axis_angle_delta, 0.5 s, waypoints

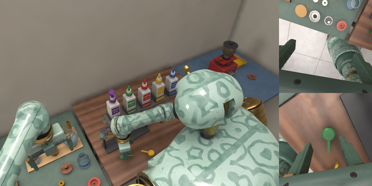R 389 67 68, -1 0 -100, 92 -39 -1, 52. L 388 339 329, 0 0 -100, -1 -100 0, 110. Base. Camera -65 345 993, 55 -44 -71, -61 -79 2

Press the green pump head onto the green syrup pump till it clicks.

right position: 0.8 -0.1 -5.0; rotation: 0.42 -0.59 -0.69 0.7
left position: 0.0 0.0 0.0
